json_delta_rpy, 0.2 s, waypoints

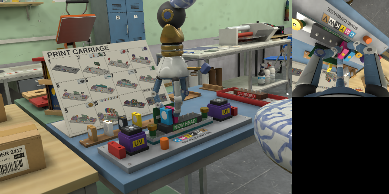R 397 211 73, 0 4 -100, 0 100 4, 28, tips 0 -7 145, 26 13 146, -26 13 146. Base. Camera -181 703 304, 80 -55 -24, -59 -81 -8

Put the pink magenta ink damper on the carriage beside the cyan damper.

{"arm": {"position": {"x": 0.1, "y": 0.1, "z": 15.7}, "grip": 0.39, "thumb": {"thumb_x": 0.0, "thumb_y": -24.0, "thumb_z": 1.0}, "index": {"index_x": 11.0, "index_y": 7.0, "index_z": 0.0}, "middle": {"middle_x": -11.0, "middle_y": 7.0, "middle_z": 0.0}}, "base": {"forward": -0.1, "left": 0.1, "turn_left": 0.0}}
